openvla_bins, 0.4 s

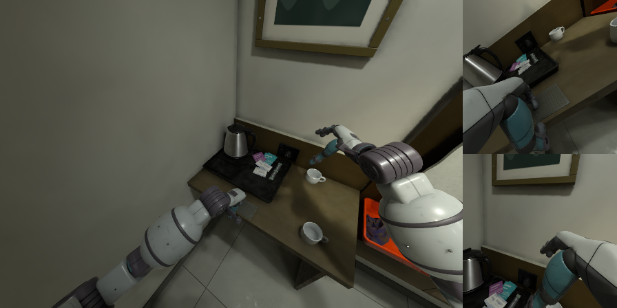R 342 -31 615, -29 25 93, 43 -83 35, 119, tips 21 -14 152, 30 128 154, 6 130 154. L 24 269 749, 0 74 68, -55 57 -61, 20, tips 24 -30 133, 25 -87 135, 9 -54 93. Base. Head 2 42. Camera 1470, 0 -74 -67

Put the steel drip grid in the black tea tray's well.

128 128 128 128 128 128 255 128 128 128 128 128 128 128 128 128 128 128 128 128 128 128 27 128 124 128 128 131 128 128 128 128 128 128 128 128 128
